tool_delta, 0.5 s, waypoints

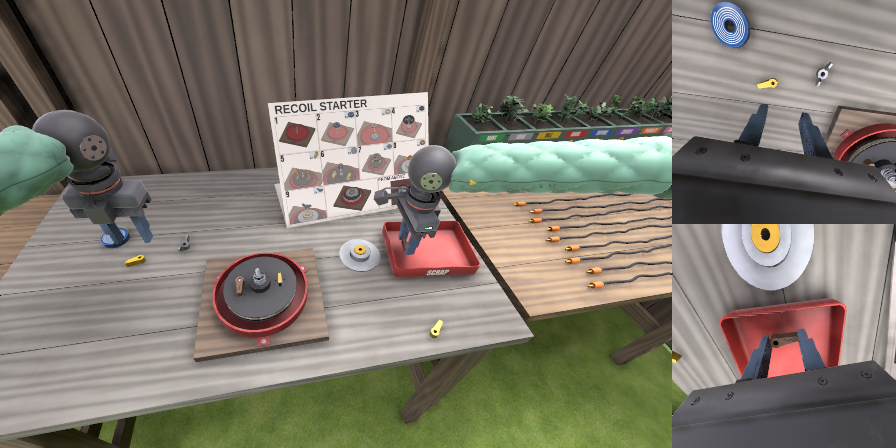R 201 522 475, 0 100 0, -19 0 98, 37. L -377 458 405, 0 100 0, 99 0 11, 44. Base. Camera 560, 4 70 71, 100 -6 0

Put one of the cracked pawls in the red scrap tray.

R500500517500500500490 L500500500 B500500500
